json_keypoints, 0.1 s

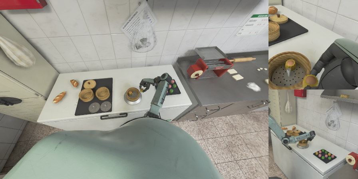R 574 179 119, -41 22 -89, 48 88 0, 12, tips 20 34 148, 21 77 150, 8 53 82, -13 50 73. Base. Head 26 56. Camera 94 31 847, 50 25 -83, 44 -90 0
{"arm": {"points": [622.6, 151.7, 225.4, 566.3, 164.5, 119.0, 581.7, 192.6, 119.1], "thumb": [19.6, 34.0, 148.2], "index": [20.7, 77.4, 149.8], "middle": [8.0, 52.8, 81.8], "ring": [-13.4, 49.6, 73.0]}, "base": [0.0, 0.0, 0.000], "head": [0.454, 0.975]}

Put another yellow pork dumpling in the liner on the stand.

{"arm": {"points": [584.3, 207.0, 229.4, 527.0, 211.4, 123.6, 532.0, 231.2, 123.6], "thumb": [20.3, 38.9, 147.2], "index": [21.3, 72.7, 148.7], "middle": [7.9, 52.7, 82.1], "ring": [-13.3, 49.2, 73.4]}, "base": [-0.1, 0.0, 0.000]}
